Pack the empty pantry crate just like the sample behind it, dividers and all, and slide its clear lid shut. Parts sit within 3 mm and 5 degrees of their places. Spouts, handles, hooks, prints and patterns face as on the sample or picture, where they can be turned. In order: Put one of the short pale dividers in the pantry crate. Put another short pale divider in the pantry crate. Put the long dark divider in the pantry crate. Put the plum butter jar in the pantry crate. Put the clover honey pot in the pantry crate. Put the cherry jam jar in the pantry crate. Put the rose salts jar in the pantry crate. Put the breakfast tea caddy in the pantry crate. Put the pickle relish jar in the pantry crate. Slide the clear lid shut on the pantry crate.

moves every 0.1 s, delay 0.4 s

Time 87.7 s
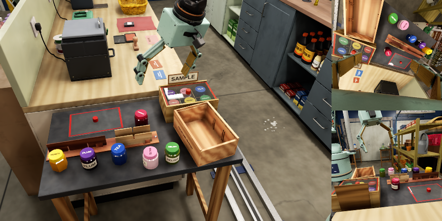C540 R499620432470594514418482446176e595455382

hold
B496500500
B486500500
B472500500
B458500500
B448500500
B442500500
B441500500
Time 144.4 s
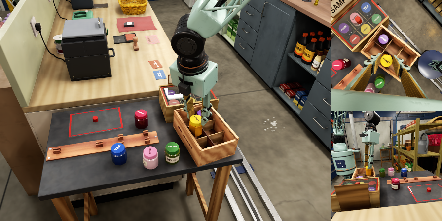C540 R530653419516597519579500438046e582481360

R500510500
hold
hold
R500500500
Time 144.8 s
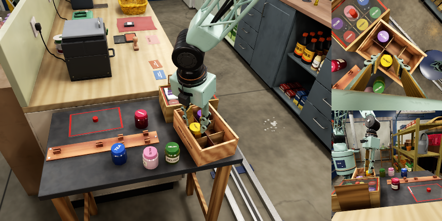C540 R530662419515597520579500438046e578486363

hold
hold
hold
R500500499500500500510
R500500499500500500505
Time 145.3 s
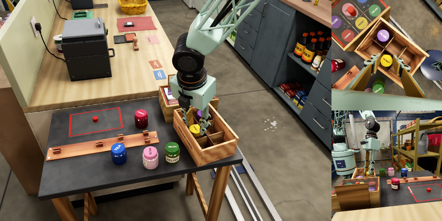C540 R530664419515597520579500438046e577488363

R500500500
hold
hold
hold
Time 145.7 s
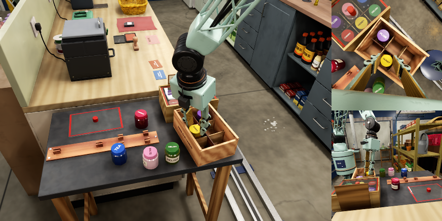C540 R530664419515597520579500438053e577488363

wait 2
R500489500
R499477500500501500500
R496464501499505501500
R489462505498509503516
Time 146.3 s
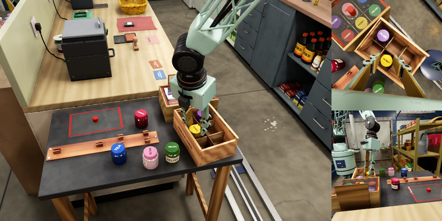C540 R530664419515597520579500438052e577488363

R474475511496513504500
R459492517496516505500
R449507521496516504500
R448510522497516505500
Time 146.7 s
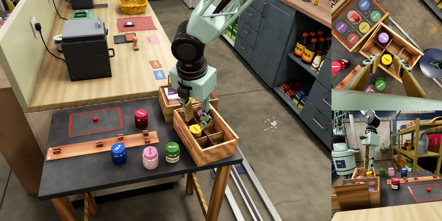C540 R530655419515597519577501436052e581483361

R448510522497516506500
R448511522497515507500
R448511522498515507500
R448511522498515507500
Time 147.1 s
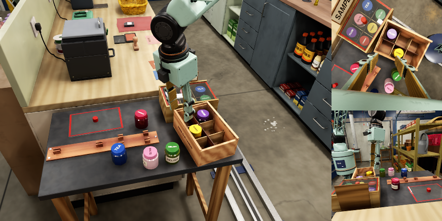C540 R512650426512599510560501420068e578488365

R451511521498514507500
R457509519499513507500
R468507514500510506500
R478505509500506505500
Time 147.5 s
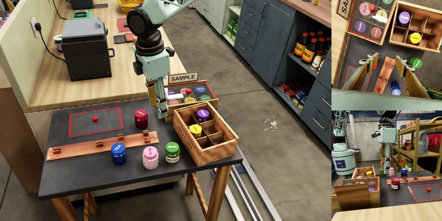C540 R494653434508600504543500410068e568505373

R489503505
hold
hold
hold
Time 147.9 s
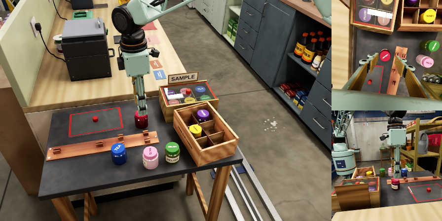C540 R476656441503600499525499403068e561521379

R499508500
R499515499500501500500
R499519499
R500516499
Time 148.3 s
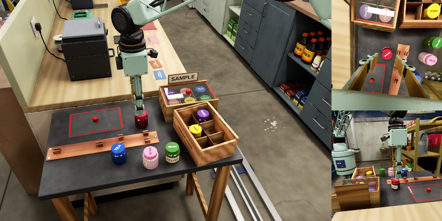C540 R474657442500600500524500403068e561523380

R500512500
R500511500
R500506500
hold
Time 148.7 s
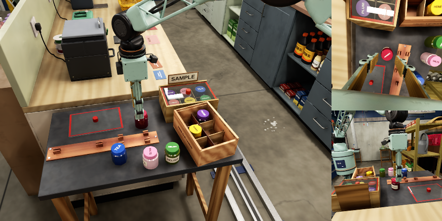C540 R474662442501600500523499403068e560526381

R500500500
R500500500500500500471
hold
hold
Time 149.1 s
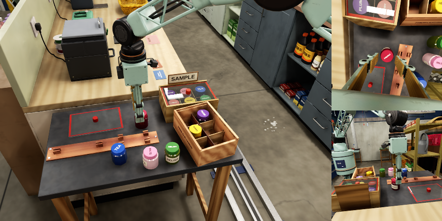C540 R474666442500600500523499403068e559528381

hold
hold
hold
hold
hold
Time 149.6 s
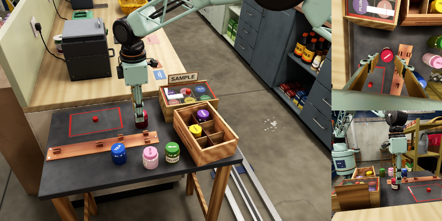C540 R474666442500600500523500403057e559528381

R500492500500498500500
R500484500500495500500
R500479500500489500500
R500481500500484500500
R500482500500481500500
R502481500500481500500
